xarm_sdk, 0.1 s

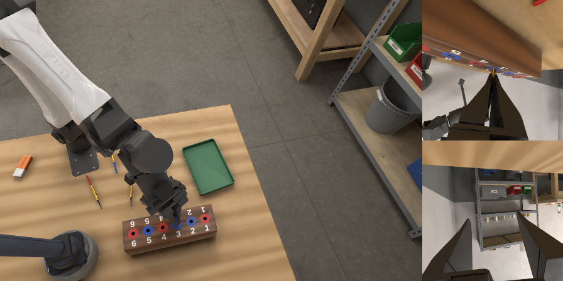R 357 -299 109, 87 14 -47, -22 97 -12, 75. L 229 -28 76, 24 -73 -64, 95 31 0, 6. Camera 198 -203 677, 26 47 -84, 91 -40 6
right.set_servo_cartesian([357.0, -298.5, 109.3, -166.3, 60.9, -155.2])
right.set_gripper_position(850)
left.set_servo_cartesian([228.6, -28.1, 75.6, 180.0, 50.4, 108.2])
left.set_gripper_position(64)

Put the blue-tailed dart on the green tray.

left.set_servo_cartesian([228.5, -27.8, 86.2, 180.0, 50.2, 108.2])
left.set_gripper_position(0)
